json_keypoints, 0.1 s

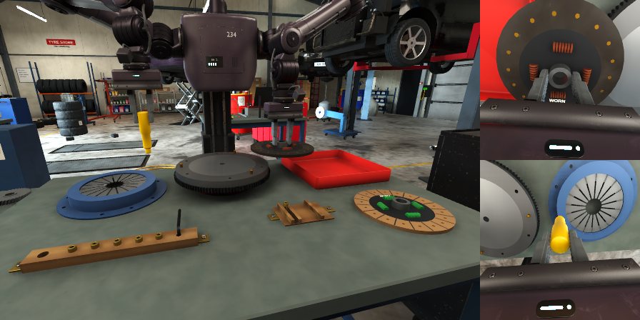R 404 -268 1062, 0 0 -100, -1 -100 0, 27. L 402 135 973, 0 0 -100, -1 -100 0, 36. Base. Camera 1074 -161 1135, -93 22 -29, 23 97 -1
{"right": {"points": [404.4, -268.0, 1182.1, 404.5, -244.6, 1062.1, 404.2, -291.3, 1062.1]}, "left": {"points": [402.1, 134.6, 1093.4, 401.7, 106.7, 973.4, 402.2, 162.4, 973.4]}, "base": [0.0, 0.0, 0.000]}

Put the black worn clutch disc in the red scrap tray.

{"right": {"points": [403.9, -266.9, 1182.7, 404.0, -257.1, 1062.7, 403.8, -277.1, 1062.8]}, "left": {"points": [401.6, 191.6, 1095.6, 401.4, 182.0, 975.5, 401.5, 202.0, 975.6]}, "base": [0.0, -0.1, 0.000]}
